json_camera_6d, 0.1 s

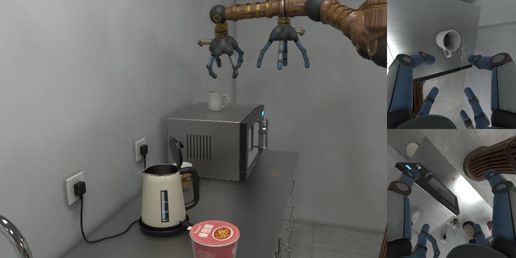R 415 -301 1728, 2 97 23, -33 22 -92, 195, tips 0 -110 179, 109 0 179, 0 109 179, -109 0 179. L 159 -285 1786, 18 75 64, -47 -51 72, 113, tips 0 66 178, 66 0 178, 0 -66 178, -66 0 178. Camera 644, -2 -97 -23
{"right": {"position": [0.415, -0.301, 1.728], "rotation": [0.943, 0.060, -0.328, -0.333, 0.223, -0.916], "gripper": 0.195, "thumb": [0.000, -0.110, 0.179], "index": [0.109, 0.000, 0.179], "middle": [0.000, 0.109, 0.179], "ring": [-0.109, 0.000, 0.179]}, "left": {"position": [0.159, -0.285, 1.786], "rotation": [-0.867, 0.427, -0.258, -0.466, -0.512, 0.721], "gripper": 0.113, "thumb": [0.000, 0.066, 0.178], "index": [0.066, 0.000, 0.178], "middle": [0.000, -0.066, 0.178], "ring": [-0.066, 0.000, 0.178]}}

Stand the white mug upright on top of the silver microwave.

{"right": {"position": [0.415, -0.301, 1.727], "rotation": [0.943, 0.061, -0.328, -0.333, 0.224, -0.916], "gripper": 0.195, "thumb": [0.000, -0.110, 0.179], "index": [0.109, 0.000, 0.179], "middle": [0.000, 0.109, 0.179], "ring": [-0.109, 0.000, 0.179]}, "left": {"position": [0.160, -0.286, 1.785], "rotation": [-0.867, 0.427, -0.257, -0.466, -0.511, 0.722], "gripper": 0.113, "thumb": [0.000, 0.067, 0.178], "index": [0.066, 0.000, 0.178], "middle": [0.000, -0.066, 0.178], "ring": [-0.067, 0.000, 0.178]}}
